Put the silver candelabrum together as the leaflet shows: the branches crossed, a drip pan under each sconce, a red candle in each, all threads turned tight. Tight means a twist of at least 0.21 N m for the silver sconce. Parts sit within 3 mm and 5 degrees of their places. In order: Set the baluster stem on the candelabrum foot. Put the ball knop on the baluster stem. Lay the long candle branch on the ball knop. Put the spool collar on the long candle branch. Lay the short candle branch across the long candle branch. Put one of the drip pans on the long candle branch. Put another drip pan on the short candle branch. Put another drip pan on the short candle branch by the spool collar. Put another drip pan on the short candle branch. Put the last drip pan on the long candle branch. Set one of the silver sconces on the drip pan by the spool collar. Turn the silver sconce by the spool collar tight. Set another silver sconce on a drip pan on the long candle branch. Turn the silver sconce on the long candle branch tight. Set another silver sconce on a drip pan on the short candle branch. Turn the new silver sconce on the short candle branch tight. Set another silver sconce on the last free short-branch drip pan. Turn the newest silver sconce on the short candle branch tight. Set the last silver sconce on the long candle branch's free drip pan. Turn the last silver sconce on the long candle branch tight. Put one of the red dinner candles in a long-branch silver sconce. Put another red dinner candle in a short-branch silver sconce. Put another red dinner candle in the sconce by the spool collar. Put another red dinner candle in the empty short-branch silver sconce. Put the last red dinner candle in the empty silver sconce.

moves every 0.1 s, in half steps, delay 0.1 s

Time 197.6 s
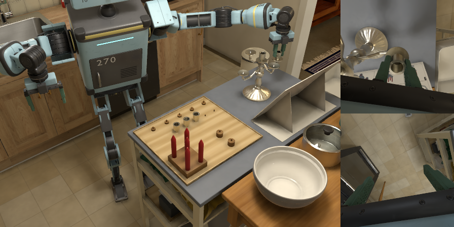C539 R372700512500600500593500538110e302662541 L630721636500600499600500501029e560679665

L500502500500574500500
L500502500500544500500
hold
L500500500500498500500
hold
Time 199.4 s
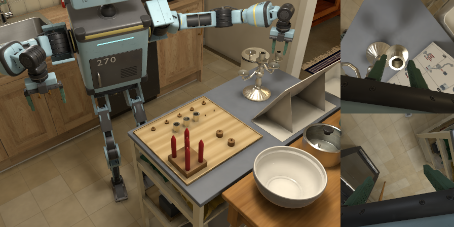C539 R372700512500600500593500538110e302662541 L630715636500600499592500460046e560679664

L472432470
L470458468e498484508
L468472468502498502500e497478514
L466476468e499480514
L451486449498498500500e497490518
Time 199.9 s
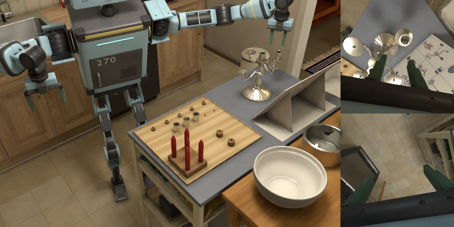C539 R372700512500600500593500538110e302661541 L623699628500600500593500462046e560675663

L434500432498496500500e495500518
L426512426500496502500
L424522424500496502500
L424528426
L422530430498496502500
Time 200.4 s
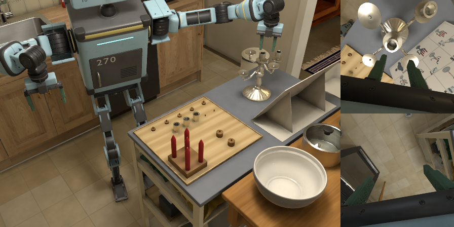C539 R372700512500600500593500538110e302661541 L603701609500600500594500465046e559675666

L418530435
L414530437500496500500
L412528439500496500500
L411528443500496502500
L409528449498496502500e505506480
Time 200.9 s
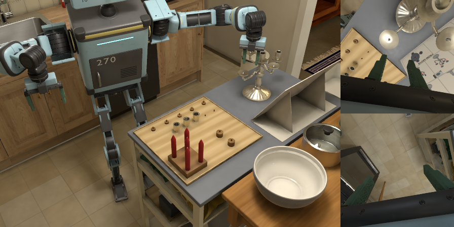C539 R372700512500600500593500538110e302661541 L581708593500600500595500469046e560677663

L407530453e503508482
L403528457498496502500e505510474
L402528462500496502500
L402528462500496500500
L404526459
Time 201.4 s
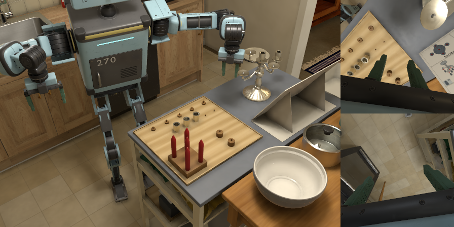C539 R372700512500600500593500538110e302662541 L555716581500600500596500472046e561681655

L403528457500496502500
L405528457500496502500
L411528455
L421534454500498500500
L438556461500496500500e489528447
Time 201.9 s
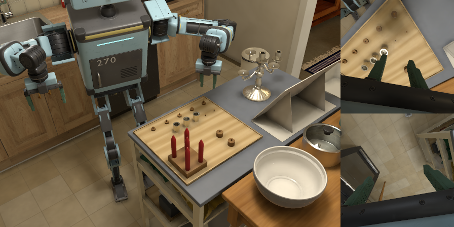C539 R372700512500600500593500538110e302662541 L530724569500600500597500475046e560689636

L454578471
L473588482500496502500
L485590491500496502500
L494574496
L496554500
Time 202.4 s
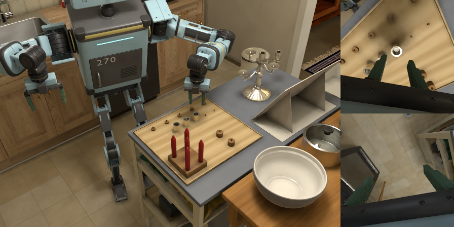C539 R372700512500600500593500538110e302661541 L521743564499600500598501479046e558696631

L500528500
hold
L500500500
hold
L500502500
L502516500
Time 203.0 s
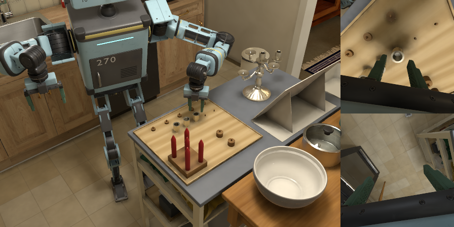C539 R372700512500600500593500538110e302661541 L521750564499600500598501479046e557699632

L502530500
L500540500
L500542502
L498536500
L500526500
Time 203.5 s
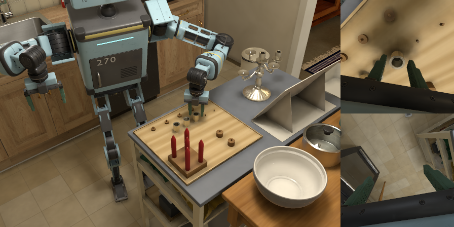C539 R372700512500600500593500538110e302661541 L521758564499600500598501479046e556702632

L500514500
hold
hold
L500500500500500500460
L500500500500500500460
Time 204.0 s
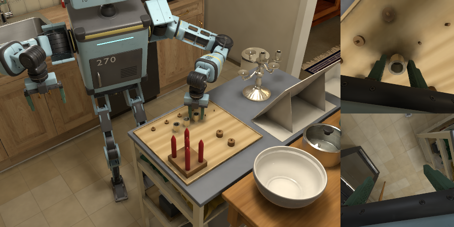C539 R372700512500600500593500538110e302661541 L521761564499600500598501479046e556703633

L500500500500500500460
L500500500500500500470
hold
hold
L500484500
L502466500500498500500
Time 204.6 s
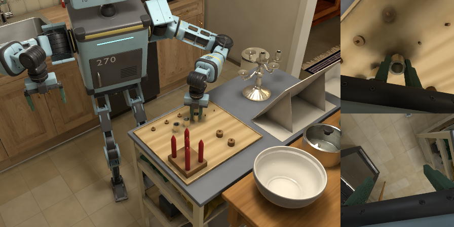C539 R372700512500600500593500538110e302661541 L521761564499600500598501479029e556703633

L514438503498486498500e512468507
L529420510500474500500
L549416519500468500500
L568424526500468500500
L580434531500466500500
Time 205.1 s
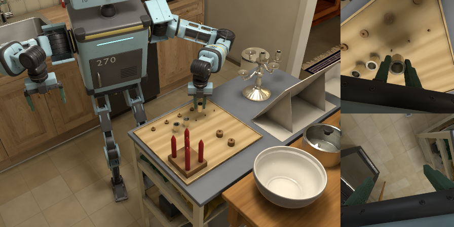C539 R372700512500600500593500538110e302662541 L529743566500600499600500498029e560693639

L586442533502466500500
L588448533502466500500
L590450533500466500500
L590452535500466500500
L590452537500468500500
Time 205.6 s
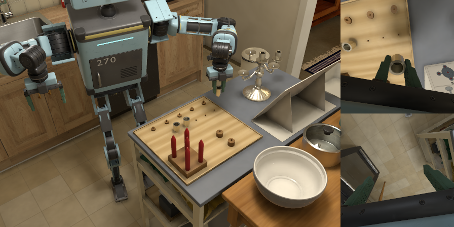C539 R372700512500600500593500538110e302662541 L550729574500600499597501526029e561686650

L590452535500468500500
L592452535500466498500
L590452535500466498500
L590452535502466500500
L590452535502466500500
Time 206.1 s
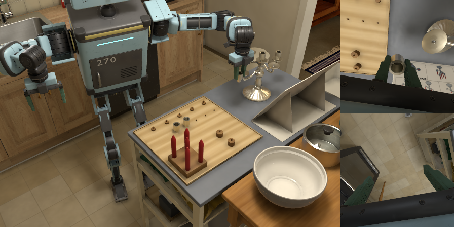C539 R372700512500600500593500538110e302662541 L576715585500600499582501557029e561680658

L590452535500466498500
L590452535500468498500e503486484
L592454535502468498500e503484476
L594458533502466498500
L592466533500466498500
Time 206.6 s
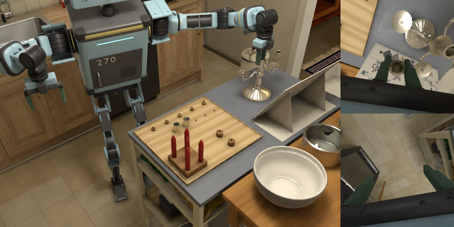C539 R372700512500600500593500538110e302662541 L601702594499600499561501580029e562676653

L582484531500472498500
L572504528502476498500
L547526517502480498500
L524536507502484498500
L510526501
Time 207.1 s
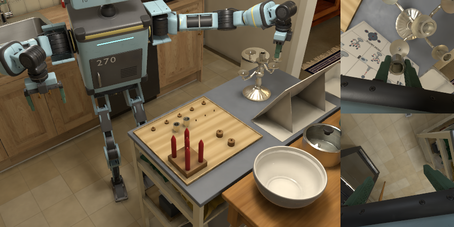C539 R372700512500600500593500538110e302662541 L618701601499600499541501591029e562675645

L502508500500498498500
hold
hold
hold
L496502500
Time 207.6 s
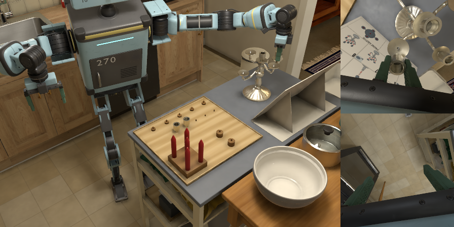C539 R372700512500600500593500538110e302662541 L620705601500600499538500593029e562676646

L494506502
L492506504
L490506505
L490506505
L490506503
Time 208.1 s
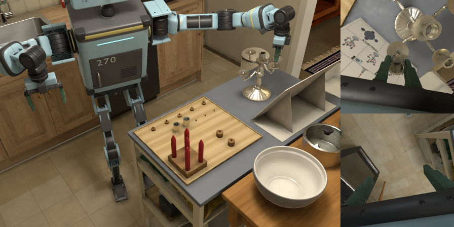C539 R372700512500600500593500538110e302662541 L617706602501600499538500592029e562677650

L490506505
L494508502
L498510502
L500512500
L500510500
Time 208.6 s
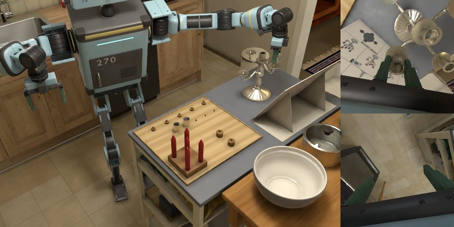C539 R372700512500600500593500538110e302662541 L616709603500600499538500592029e562678653

L500510500
hold
L500502500
hold
hold
L500502500500544500500
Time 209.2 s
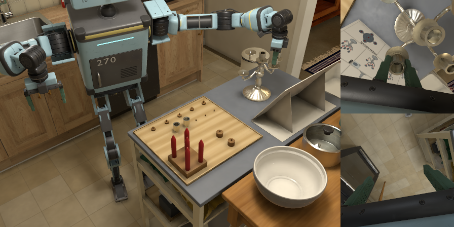C539 R372700512500600500593500538110e302662541 L616710603500600499538501592029e562678653

L500502500500588500500
L500502500500606500500
L500502500500608500500e500492504
L500502500500608500500
L500502500500608500500
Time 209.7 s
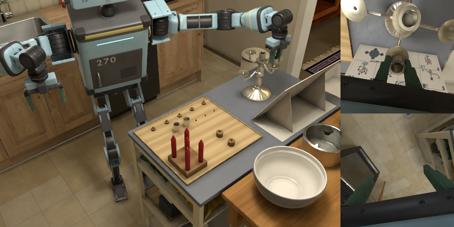C539 R372700512500600500593500538110e302662541 L616710603500600499593500536029e562677653

L500502500500608500500
L498502500500608500500
L498502500500608500500
L498502500500608500500
L498502500500608500500
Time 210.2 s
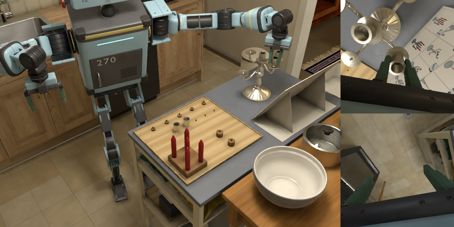C539 R372700512500600500593500538110e302662541 L616710603500600499580499440029e562677653

L498502500500608500500
L498502500500608500500
L498502500500608500500e500494504
L498502500500608500500
L498502500500602500500
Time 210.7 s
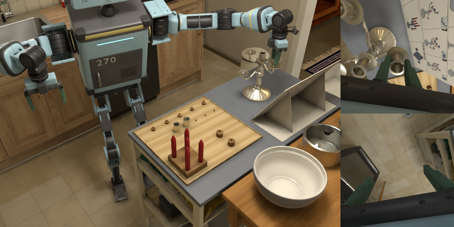C539 R372700512500600500593500538110e302662541 L616710603500600499493499400029e562676653

L498502500500578500500
L498502500500552500500
L498502500500526500500
hold
hold
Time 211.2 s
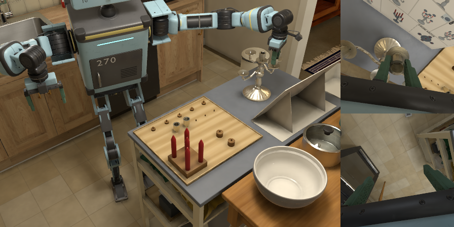C539 R372700512500600500593500538110e302662541 L616710603500600499444499417029e562677653

L500500500500500500500
hold
hold
hold
L500500500500500500510
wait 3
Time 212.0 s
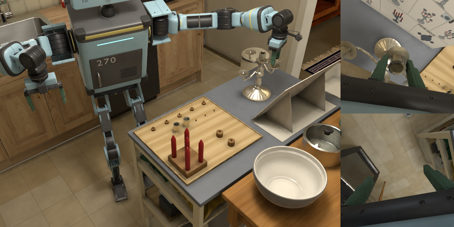C539 R372700512500600500593500538110e302662541 L616710603500600499443499418039e562677653

L500500500500496500500
L500500500500462500500
L498502500500422500500
L498502500500398500500
L500500500500390500500
L500500500500388500500
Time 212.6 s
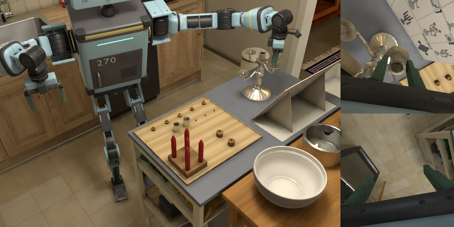C539 R372700512500600500593500538110e302662541 L616710603500600499499499400039e562677653

L500500500500388500500
L500500500500388500500
L500500500500388500500e500496502
L500500500500388500500
L500498500500388500500
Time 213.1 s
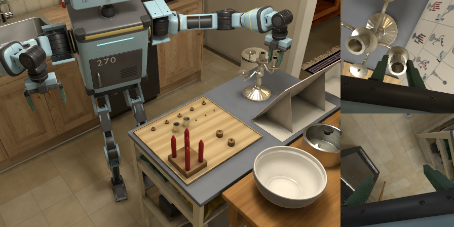C539 R372700512500600500593500538110e302662541 L616710603500600499586499449039e562677653

L500500500500388500500
L500500500500388500500
L500500500500388500500
L500500500500388500500
L500500500500388500500
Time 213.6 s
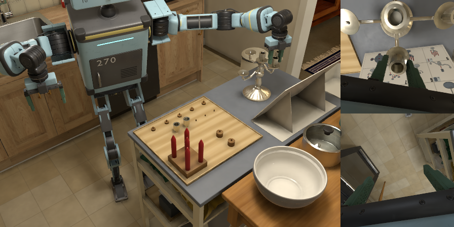C539 R372700512500600500593500538110e302662541 L616710603500600499592500539039e562678653

L500500500500388500500e498498502
L500500500498388500500
L500500500498388500500
L500502500500388502500
L500500500500388500500
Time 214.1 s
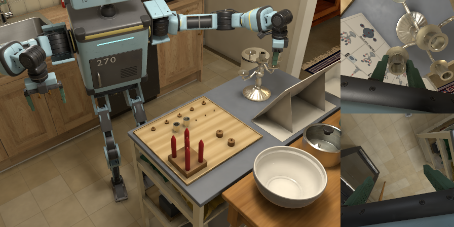C539 R372700512500600500593500538110e302662541 L616710603500600499503501600039e562678653

L500500500500388500500
L500498500500388500500e500498500
L500498500500388500500
L500500500500388500500
L500500500500388500500
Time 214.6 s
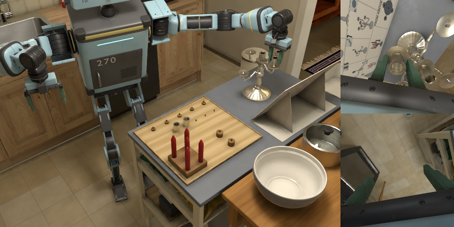C539 R372700512500600500593500538110e302662541 L616710603500600499415500553039e562679652

L500500500500388500500
L500500500500394500500
L500500500500404500500e500496502
L500500500500434500500
L500500500500472500500
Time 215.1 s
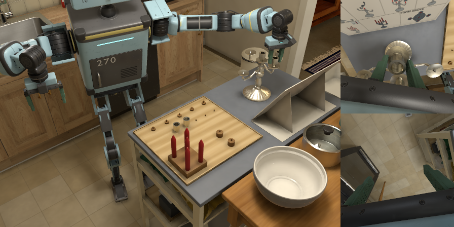C539 R372700512500600500593500538110e302662541 L616710603500600500405499468039e562679652

hold
L500500500500500500461
hold
hold
hold
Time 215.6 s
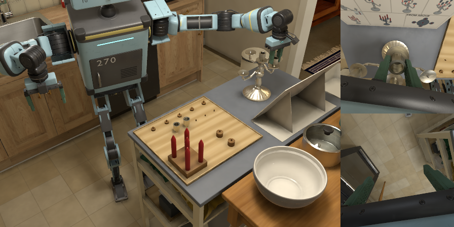C539 R372700512500600500593500538110e302662541 L616710603500600499410499456029e562679652

L500500500500502500500
L500500500500534500500
L500500500500578500500
L500500500500604500500
L498500500500610500500
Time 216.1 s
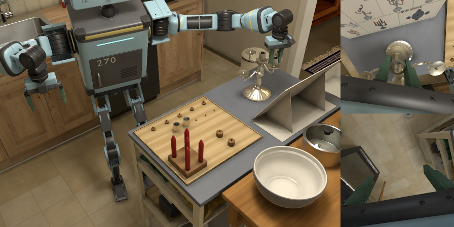C539 R372700512500600500593500538110e302662541 L616710603500600500400500502029e562679652

L498500500500612500500
L500500500500612500500
L500500500500614500500
L498500500500612500500
L498500500500612500500e500492506
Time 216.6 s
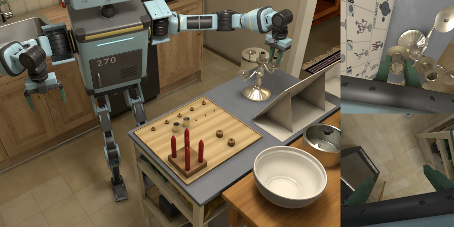C539 R372700512500600500593500538110e302662541 L616710603500600500443500582029e562679652

L498500500500612500500
L498500500500612500500
L498500500500612500500
L498500500500614500500
L498500500500612500500
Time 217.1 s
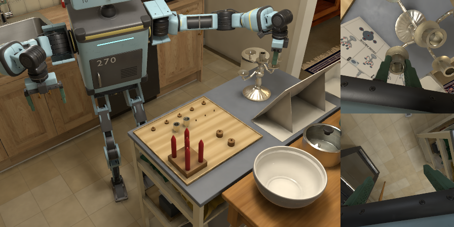C539 R372700512500600500593500538110e302662541 L616710603500600499551500586029e562678653

L498500500500612500500
L498500500500612500500
L498500500500612500500
L498502500500612500500e502492502
L498502500500612500500
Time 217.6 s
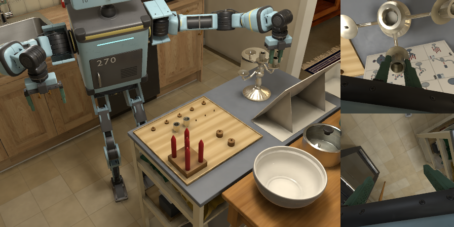C539 R372700512500600500593500538110e302662541 L616710603500600499600500499029e562678653

L498502500500612500500
L500502500500612500500
L500502500500612500500
L500502500500612500500
L500502500500612500500
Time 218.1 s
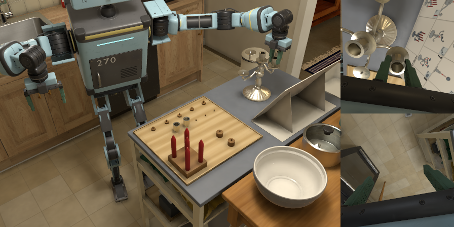C539 R372700512500600500593500538110e302662541 L616710603500600499550499413029e562677653

L500502500500612500500
L500502500500612500500
L500502500500606500500
L500502500500596500500e500490504
L500502500500566500500
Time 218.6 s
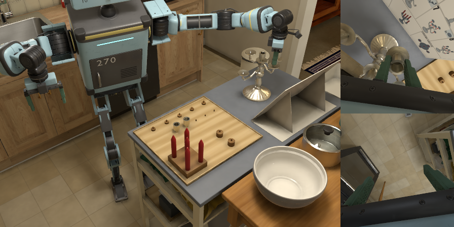C539 R372700512500600500593500538110e302662541 L616710603499600499455499411029e562677653

L500502500500528500500
hold
hold
L500502500500500500510
hold
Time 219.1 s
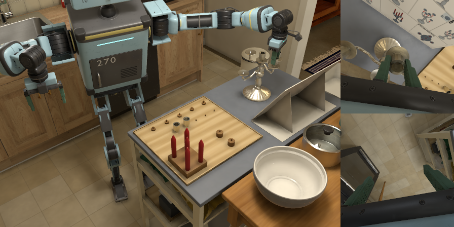C539 R372700512500600500593500538110e302662541 L616710603499600499444499417031e562676653

hold
hold
L500498500500484500500
L500498500500444500500
L500500500500406500500
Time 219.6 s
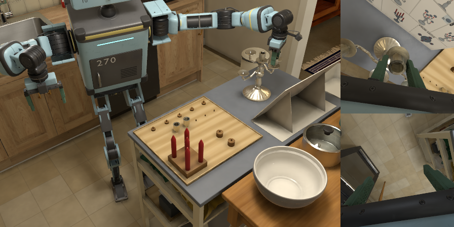C539 R372700512500600500593500538110e302662541 L616710603499600499460499408039e562676653

L500500500500390500500
L500500500500388500500
L500500500500388500500
L500500500502388500500
L500500500502388500500
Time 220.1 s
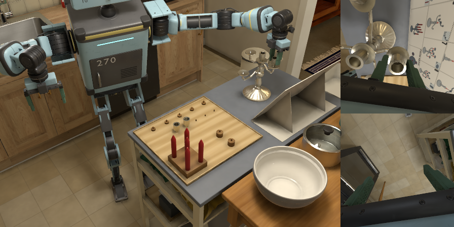C539 R372700512500600500593500538110e302662541 L616710603500600499558500418039e562677653

L500500500500388500500
L500500500500388500500
L500500500500388500500
L500500500500388500500e498496504
L500500500500388500500
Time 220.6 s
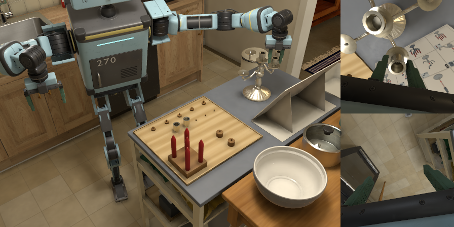C539 R372700512500600500593500538110e302662541 L616710603500600499600500509039e562678653

L500498500500388500500
L500500500500388500500
L500500500500388500500
L500500500500388500500
L500500500500388500500
